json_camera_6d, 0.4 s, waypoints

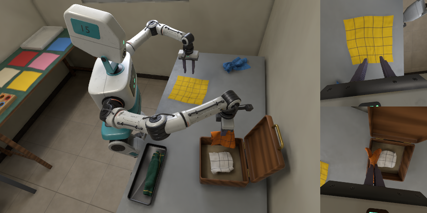R 314 130 945, 15 60 78, -13 80 -59, 3. L 209 -253 1361, 15 62 77, -94 -15 30, 46. Base. Camera 1052, -15 -62 -77
{"right": {"position": [0.314, 0.130, 0.945], "rotation": [0.980, 0.012, -0.198, -0.129, 0.797, -0.590], "gripper": 0.003}, "left": {"position": [0.209, -0.253, 1.361], "rotation": [-0.301, 0.769, -0.564, -0.942, -0.148, 0.300], "gripper": 0.046}, "base": [0.000, 0.000, 0.000]}

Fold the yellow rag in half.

{"right": {"position": [0.317, 0.152, 0.962], "rotation": [0.980, 0.012, -0.197, -0.126, 0.808, -0.576], "gripper": 0.005}, "left": {"position": [0.209, -0.253, 1.361], "rotation": [-0.300, 0.769, -0.564, -0.942, -0.148, 0.300], "gripper": 0.046}, "base": [0.000, 0.000, 0.000]}
